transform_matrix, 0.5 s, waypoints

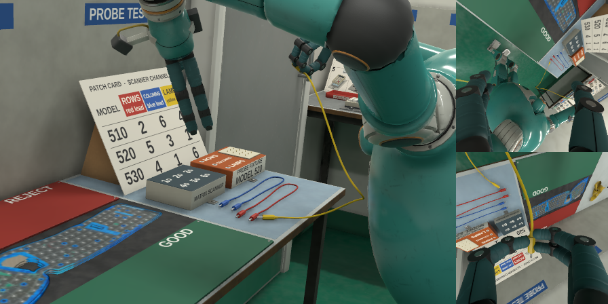R 378 -37 355, 44 41 -80, -6 90 43, 4, tips 0 -12 129, 12 9 130, -12 10 130. L 307 422 368, 10 -56 -82, 71 -54 45, 126, tips 0 75 145, 12 -74 147, -12 -74 147. Base. Camera -291 1177 542, 55 -79 -27, -81 -58 8
right matrix: -0.898 -0.060 0.437 0.378 0.140 0.900 0.412 -0.037 -0.418 0.431 -0.800 0.355; gripper: 0.004; thumb: 0.000 -0.012 0.129; index: 0.012 0.009 0.130; middle: -0.012 0.010 0.130
left matrix: 0.694 0.713 0.102 0.307 0.632 -0.535 -0.561 0.422 -0.345 0.453 -0.822 0.368; gripper: 0.126; thumb: 0.000 0.075 0.145; index: 0.012 -0.074 0.147; middle: -0.012 -0.074 0.147
base: 0.000 0.000 0.000

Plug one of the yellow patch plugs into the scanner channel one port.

right matrix: -0.706 0.397 0.586 0.386 0.704 0.476 0.527 -0.027 -0.069 0.785 -0.616 0.461; gripper: 0.000; thumb: 0.000 -0.004 0.124; index: 0.012 0.004 0.127; middle: -0.012 0.002 0.127
